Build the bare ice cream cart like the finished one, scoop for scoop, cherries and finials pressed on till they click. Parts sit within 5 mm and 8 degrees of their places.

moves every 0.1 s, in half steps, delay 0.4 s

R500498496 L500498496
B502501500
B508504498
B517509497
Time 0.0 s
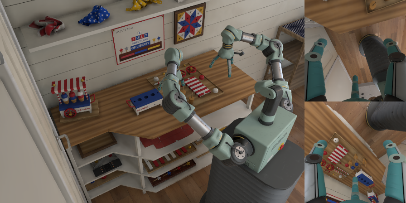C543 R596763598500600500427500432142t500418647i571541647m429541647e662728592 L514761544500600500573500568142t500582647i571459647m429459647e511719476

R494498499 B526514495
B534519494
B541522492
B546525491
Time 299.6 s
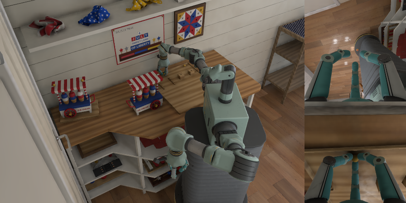C543 R504846697500600500600500496013t500485646i513507646m488507645e560779655 L510781426500600500430500572030t500523647i520489646m480488647e567713384

hold
hold
R503478497
R503456495
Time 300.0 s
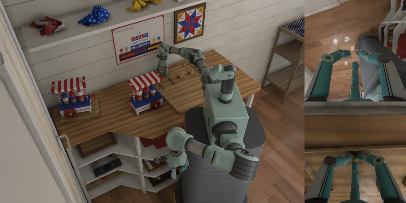C543 R504846697500600500600500496013t500485646i513507646m488507646e560779655 L510781426500600500430500572030t500523647i520489646m480488647e567713384

R503430479499502502500
R504414458499504502500
R507398437498506504500
R510386425500506504500e557410504
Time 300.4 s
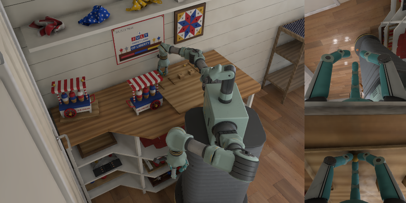C543 R504845697500600500600500496013t500485646i513507646m488507646e560779655 L510781426500600500430500572030t500523647i520489646m480488647e567713384

R511378419499506506500i489493494m510494495e557416500
R510374416497508505500m509494495e548424496
R508376416497508505500t500509495i488492493m510494494e540438494
R504378414497506505500t500511495i486492492m512493493
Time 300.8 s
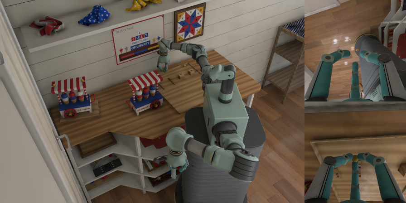C543 R504832691499600500600501494013t500485646i513507646m488507646e564771656 L510781426500600500430500572030t500523647i520489646m480488647e567713384

R498384409t500509495i488493493m510494494
R494388403500502504500t500510495i487492492m512493493
R488396393t500512494i485490491m513492492
R483404389t500508496i490493494m509495495
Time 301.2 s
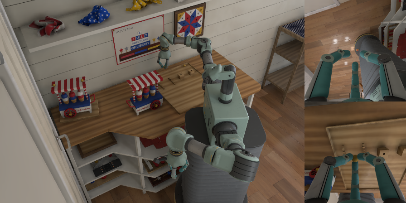C543 R505813679496600500599504490013t500485646i513507646m488506646e573758655 L510781426500600500430500572030t500523647i520489646m480488647e567713385

R476414381500498500500t500509496i489492494m510494495
R470422378498496499500i489493494m509495495
R463432375498494499500t500510495i488492493m511494494
R458438372497494497500t500511494i486491492m512493493
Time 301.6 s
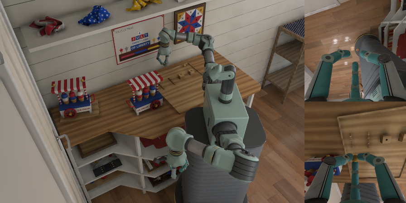C543 R503797664494600501599506489012t500485646i513507646m488506646e575751654 L510781426500600500430500572030t500523647i520489646m480488647e566713385

R457448368498492495500t500512494i485491491m513492492
R460456367497492492500
R467466377499492493500e433438465
R472474393499492493500e439448465
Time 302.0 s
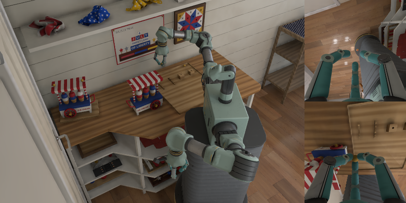C543 R498785646494600500599506491013t500485646i513507646m488507646e570745653 L510781426500600500430500572030t500523647i520489646m480488647e566713385

R479480417
R486486440499496497500
R492490465t500508497i490493495m508495496
hold
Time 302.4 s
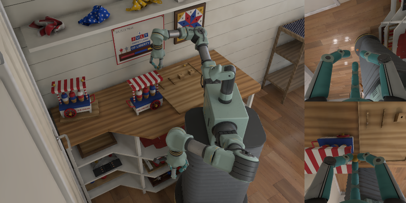C543 R492779627499600500600501494012t500486646i513507646m488506646e561733647 L510781425500600500430500572030t500523647i520489646m480488647e566713385

Rt500508496
Ri490493494
hold
hold
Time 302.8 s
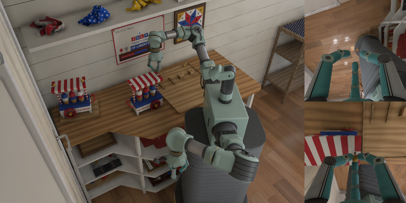C543 R489777618501600500600499496013t500485646i513507646m488506646e554728643 L510781425500600500430500572030t500523647i520489646m480488647e567713385

R503496499
hold
R504496502
hold
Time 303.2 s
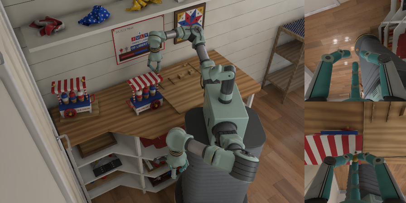C543 R489777618500600500600500497013t500485646i513507646m488506646e554727643 L510781425500600500430500572030t500523647i520489646m480488647e567713385

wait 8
R503498499
hold
hold
hold
hold
hold
R503510497
R506520496
R506526496
R505524498
R503520499
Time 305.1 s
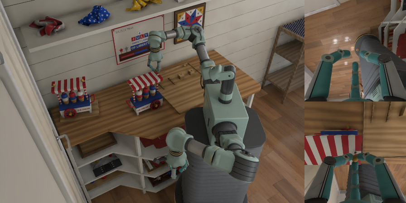C543 R489777618500600500600500497013t500485646i513507646m488506646e554727643 L510781425500600500430500572030t500523647i520489646m480488647e567713385

R503518499
R503514499
R503512499t500509495i491492494m508495496
hold
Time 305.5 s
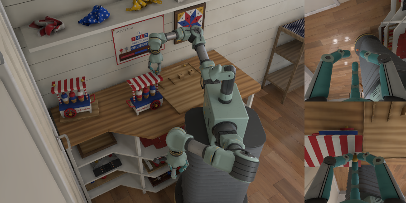C543 R490781617500600500600500497013t500485646i513507646m488506646e554729644 L510781425500600500430500572030t500523647i520489646m480488647e567713385

hold
hold
hold
hold
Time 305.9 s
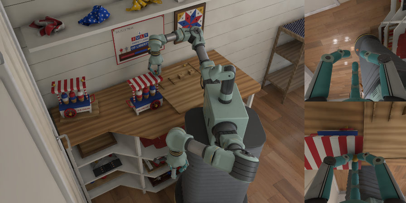C543 R490783617501600500600499497013t500485646i513507646m488506646e554731645 L510781425500600500430500572030t500523647i520489646m480488647e567713385

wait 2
R503504499t500514493i485489490m514492492
R503508499t500519490i479486485m519488487
R503514499m520488487
R502518501t500521487i476484482m522486484
R504524502500500500500t500523485i473483479m525485481
R504528502t500525484i471481476m528483479
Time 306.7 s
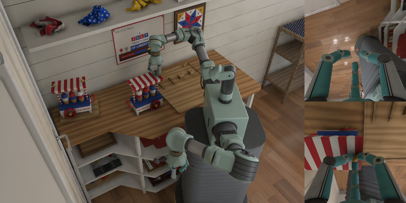C543 R490784617500600500600500497013t500485645i513506646m488506646e554731645 L510781425500600500430500572030t500523647i520489646m480488647e567713385

R503532503t500524486i469483476m530483476
R503534503i469482475
hold
hold
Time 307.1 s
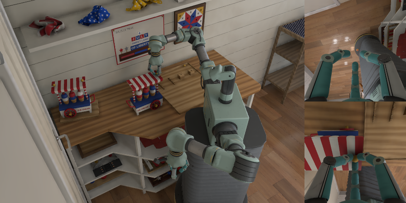C543 R490784617499600500600501497011t500486645i512507646m489506645e554732645 L510781425500600500430500572030t500523647i520489646m480488647e567713385

hold
R503520508t500522487i472484479m527485479
R503508508t500518490i476486484m523487484
R504498506t500515492i479488487m520489487
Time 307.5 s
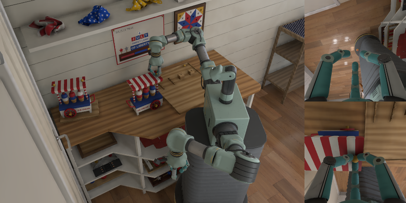C543 R490785617498600501600502497011t500486645i512507645m489506645e554732646 L510782425500600500430500572030t500523647i520489646m480488647e566713385

R505490504t500512494i483490490m516491490
R505486503t500508497i488493494m511494494
R504484500
Rt500508497i489494495m510495495
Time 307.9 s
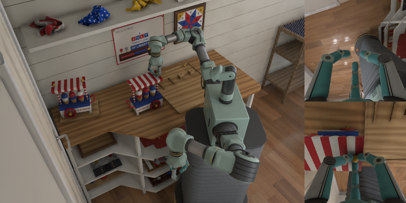C543 R489785617499600500600501497011t500486645i512507645m489506645e554732645 L510782425500600500430500572030t500523647i520489646m480488647e566713385

Rt500507497i491495495m508496496
hold
hold
hold
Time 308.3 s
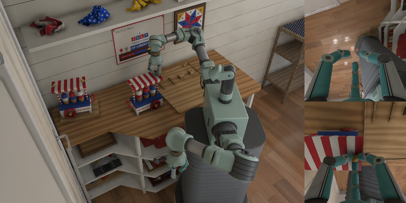C543 R490784618500600500600500497013t500485646i513507646m488506645e554731645 L510781426500600500430500572030t500523647i520489646m480488647e567713385

hold
hold
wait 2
R503502499
R503508499t500505498i493496497m506497497
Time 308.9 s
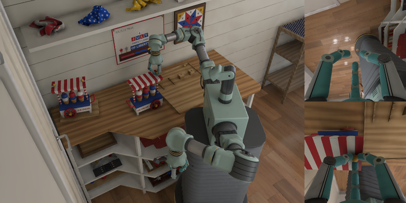C543 R490783617500600500600500497013t500485646i513507646m488507646e554730645 L510781426500600500430500572030t500523647i520489646m480488647e567713385

Rt500502499i498499499m502499499
R503506499t500499500i501500500m499500500
Rt500498500i502501500m498501500
Rt500497500i503501500m497502500
Rt500496500i504502500m496502500
R502498501t500496500i504502500m495503500
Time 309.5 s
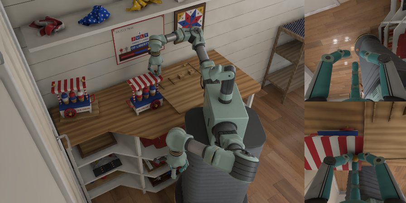C543 R490784617500600500600500497014t500485646i513508646m487507646e554731645 L510781425500600500430500572030t500523647i520489646m480488647e567713385

Rt500497500i503502500e497506503
Rt500498500
hold
hold
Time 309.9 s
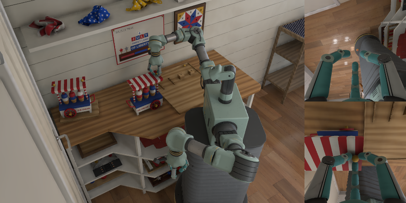C543 R490784617500600500600500497021t500481646i516509646m485508646e554731645 L510781425500600500430500572030t500523647i520489646m480488647e567713385

hold
R503476499
R504458500
R508446510500506500500
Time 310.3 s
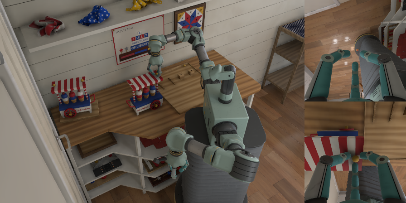C543 R490784617500600500600500497028t500478646i519511646m481510646e554732645 L510781425500600500430500572030t500523647i520489646m480488647e567713385

R518454524502514501500t500499500i501501500m499501500
R535476553502528501500
R549498584504542502500
R562518610503554503500e569568541
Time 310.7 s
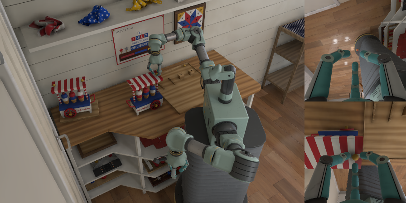C543 R490781618500600500600500497028t500478646i519511646m481511646e554731645 L510781426500600500430500572030t500523647i520489646m480488647e567713384

R570530620503560503500e573584542
R569534618503560503500e566592539
R564536609502558501500
R559538602502556501500e560558519
